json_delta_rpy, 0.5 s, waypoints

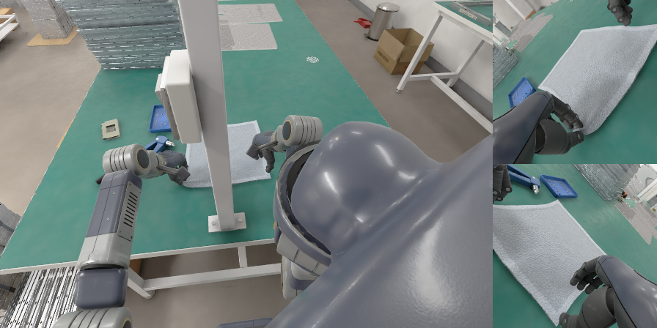R 336 -470 52, 0 0 -100, 91 -41 0, 44, tips 15 17 125, 21 76 126, 4 77 126, -12 77 122, -28 79 109. L 497 -276 28, 0 0 -100, -39 92 0, 6, tips 15 -44 124, 21 -61 127, 4 -70 125, -12 -59 122, -28 -61 110. Camera 81 -62 606, 40 -51 -76, -79 -62 0

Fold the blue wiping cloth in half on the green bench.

{"right": {"position": {"x": -9.1, "y": 0.7, "z": -20.1}, "rotation": {"roll": 0.5, "pitch": -0.3, "yaw": -2.0}, "thumb": {"thumb_x": 0.1, "thumb_y": 0.3, "thumb_z": 0.3}, "index": {"index_x": 0.0, "index_y": 0.2, "index_z": 0.0}, "middle": {"middle_x": 0.0, "middle_y": 0.2, "middle_z": 0.0}, "ring": {"ring_x": 0.0, "ring_y": -0.2, "ring_z": 0.0}, "little": {"little_x": 0.0, "little_y": 0.1, "little_z": 0.0}}, "left": {"position": {"x": -0.1, "y": -0.5, "z": -0.1}, "rotation": {"roll": 0.1, "pitch": 0.1, "yaw": 0.1}, "grip": 0.00, "thumb": {"thumb_x": 0.2, "thumb_y": -6.7, "thumb_z": -2.3}, "index": {"index_x": -0.9, "index_y": 8.2, "index_z": -1.9}, "middle": {"middle_x": 0.0, "middle_y": 0.4, "middle_z": -0.3}, "ring": {"ring_x": 0.0, "ring_y": -0.5, "ring_z": 0.1}, "little": {"little_x": 0.1, "little_y": -0.1, "little_z": 0.0}}}
